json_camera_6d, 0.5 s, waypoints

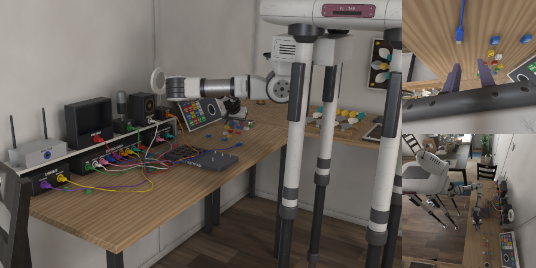R 169 -35 2011, 20 62 76, -93 -11 34, 34. Base. Camera 665, 1 -95 -30
{"arm": {"position": [0.169, -0.035, 2.011], "rotation": [-0.295, 0.777, -0.556, -0.934, -0.110, 0.340], "gripper": 0.034}, "base": [0.000, 0.000, 0.000]}

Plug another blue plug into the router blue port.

{"arm": {"position": [0.173, -0.016, 2.001], "rotation": [-0.552, 0.728, -0.407, -0.741, -0.203, 0.640], "gripper": 0.034}, "base": [0.000, 0.000, 0.000]}
